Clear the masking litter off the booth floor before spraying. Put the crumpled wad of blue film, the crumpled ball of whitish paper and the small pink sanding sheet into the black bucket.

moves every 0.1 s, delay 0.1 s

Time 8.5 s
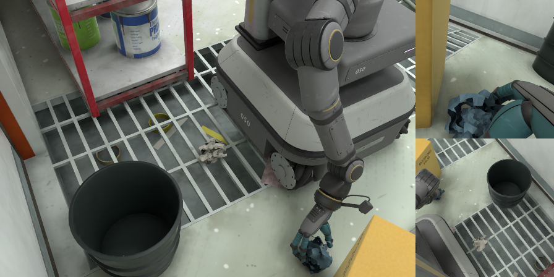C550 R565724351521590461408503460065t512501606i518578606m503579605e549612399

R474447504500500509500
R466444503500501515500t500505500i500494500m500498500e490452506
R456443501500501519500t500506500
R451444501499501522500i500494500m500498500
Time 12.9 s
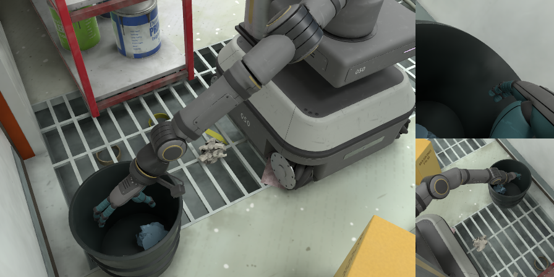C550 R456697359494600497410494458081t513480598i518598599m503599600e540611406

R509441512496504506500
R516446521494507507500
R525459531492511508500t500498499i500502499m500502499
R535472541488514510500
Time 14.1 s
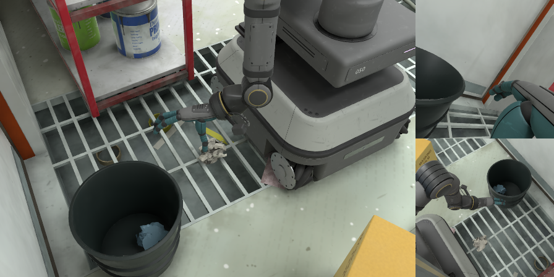C550 R486680399463590478408468523081t513478597i518600598m503601599e531570424

R542536550493537488500
R540537546495537485500
R539537542497537484500
R537537538499536482500e486522515
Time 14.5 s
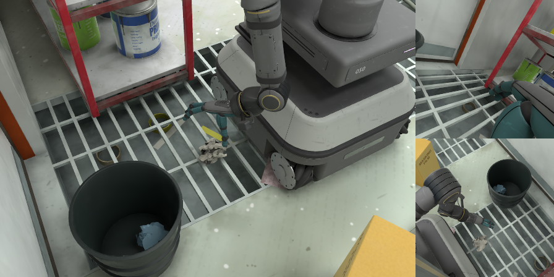C550 R500692415468593485423484561081t513478597i518600598m503601599e527577426

R533535533500533482500
R527529527501528484500
R520521519501520488500
R512511510501512493500
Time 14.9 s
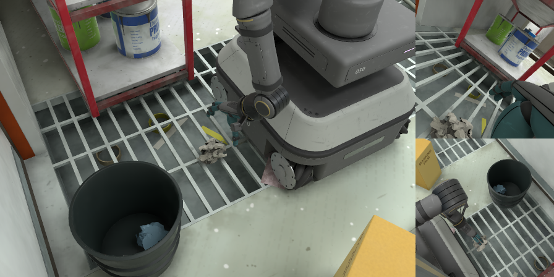C550 R511703427483598494448496585081t513478597i518600598m503601599e523584430

R505505504
hold
hold
hold
R493511502499499501500
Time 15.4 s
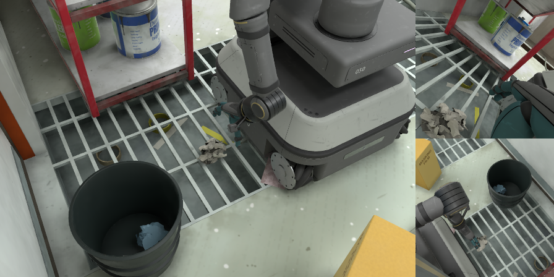C550 R513705428486599495454498589081t513478597i518600598m503601599e522586432

R486523503499499502500
R479537505498498503500
R477544505498498504500
R480546503e499545501
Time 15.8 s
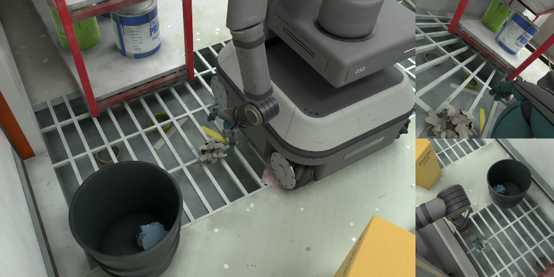C550 R510711429485599494453498588081t513478597i518600598m503601599e521592431

R485543501
R490536499
R493529499t500502501i500498502m500497502
R496518499t500505503i500496503m500495503
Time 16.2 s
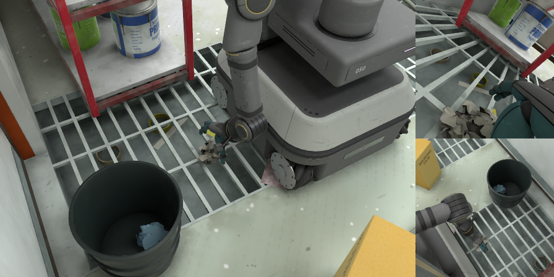C550 R503727430483598493452498588081t513478597i518600598m503601599e521606431

Ri500494503m500495503
Ri500493504m500495503
Rt500502501i500495503m500495503
Ri500495503m500495503
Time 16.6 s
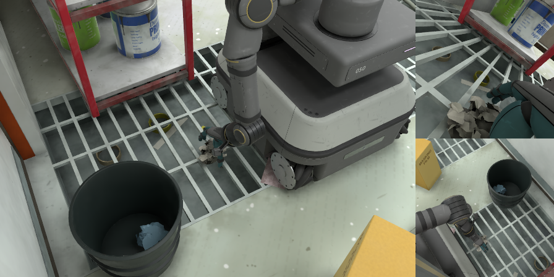C550 R503731429483598493452498588081t513483600i518594602m503595603e522610431

Rt500502501i500494503m500495502
Rt500506503m500494501
Ri500495501m500495500
Rt500506502i500496500m500495500
